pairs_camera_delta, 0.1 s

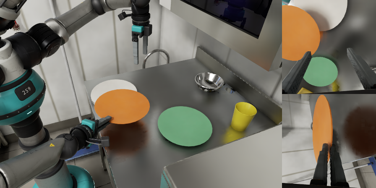R -123 98 775, 37 -20 91, -16 95 27, 5. L -1 -156 860, 0 78 62, 40 -57 72, 80. Camera 660, 0 -78 -62

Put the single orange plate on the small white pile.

R: position x=-16 y=-29 z=+36 rotation rx=-0.5 ry=+0.8 rz=+0.7 grip=-5 | L: position x=+0 y=+0 z=+0
